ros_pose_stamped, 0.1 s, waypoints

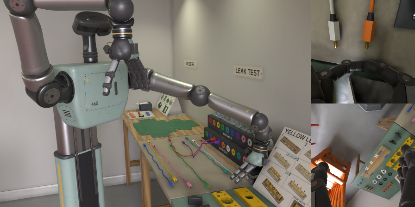R 458 -167 509, 0 0 -100, 0 100 0, 126, tips 0 -75 145, 23 74 147, 0 74 147, -23 74 147. L 628 424 5, -10 -15 -98, 55 81 -18, 0, tips 0 9 129, 23 -99 132, 0 -5 131, -23 -102 129. Base. Camera 1111 -753 628, -66 73 -20, 75 66 -4
right_pose: {position: {x: 0.4579, y: -0.1670, z: 0.5088}, orientation: {x: 0.000, y: -1.000, z: 0.000, w: 0.002}}
right_gripper: {position: 0.1261}
right_thumb: {thumb_x: 0.0000, thumb_y: -0.0753, thumb_z: 0.1451}
right_index: {index_x: 0.0230, index_y: 0.0736, index_z: 0.1467}
right_middle: {middle_x: 0.0000, middle_y: 0.0736, middle_z: 0.1467}
right_ring: {ring_x: -0.0230, ring_y: 0.0736, ring_z: 0.1467}
left_pose: {position: {x: 0.6284, y: 0.4244, z: 0.0046}, orientation: {x: -0.293, y: -0.951, z: 0.089, w: 0.026}}
left_gripper: {position: 0.0000}
left_thumb: {thumb_x: 0.0000, thumb_y: 0.0090, thumb_z: 0.1290}
left_index: {index_x: 0.0230, index_y: -0.0991, index_z: 0.1324}
left_middle: {middle_x: 0.0000, middle_y: -0.0046, middle_z: 0.1305}
left_ring: {ring_x: -0.0230, ring_y: -0.1021, ring_z: 0.1295}
base: {forward: 0.0000, left: 0.0000, turn_left: 0.000}

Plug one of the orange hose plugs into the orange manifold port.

right_pose: {position: {x: 0.4559, y: -0.1648, z: 0.5098}, orientation: {x: 0.000, y: -1.000, z: 0.000, w: 0.001}}
left_pose: {position: {x: 0.6279, y: 0.4264, z: 0.0007}, orientation: {x: -0.294, y: -0.951, z: 0.090, w: 0.023}}
left_gripper: {position: 0.0029}
left_thumb: {thumb_x: 0.0000, thumb_y: 0.0149, thumb_z: 0.1290}
left_index: {index_x: 0.0230, index_y: -0.1031, index_z: 0.1294}
left_middle: {middle_x: 0.0000, middle_y: -0.0116, middle_z: 0.1305}
left_ring: {ring_x: -0.0230, ring_y: -0.1021, ring_z: 0.1305}
base: {forward: 0.0000, left: -0.0001, turn_left: -0.001}
